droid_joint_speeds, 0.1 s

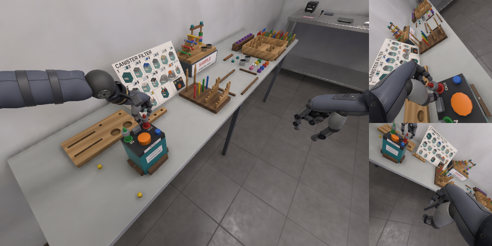R joints 111 101 -92 126 101 -70 -5, 384 -370 292, 0 0 -100, 85 52 1, 17, tips 15 24 124, 15 70 125, 7 43 74, -10 40 66, -22 39 60. L joints 108 38 -117 100 81 -40 34, 584 100 201, -1 0 -100, -82 58 1, 20, tips 15 -23 125, 15 -71 125, 7 -44 74, -10 -40 66, -22 -40 59. Torso joints 769. Base. Head -6 46. Camera 130 -9 622, 69 -7 -72, -10 -99 0

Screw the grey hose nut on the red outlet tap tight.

[0.00, 0.02, 0.00, 0.00, 0.01, 0.00, -0.02, 0.82, 0.000, 0.000, 0.000, 0.000, 0.000, 0.000, 0.000, 0.000, 0.000, 0.000, 0.000, 0.000, 0.000, 0.000, 0.000, 0.03, -0.26, 0.02, 0.22, -0.88, -0.90, 2.18, 0.79, 0.000, 0.000, 0.000, 0.000, 0.000, 0.000, 0.000, 0.000, 0.000, 0.000, 0.000, 0.000, 0.009, 0.010, 0.008, 0.000, 0.000, 0.000, 0.00, 0.00, 0.00]
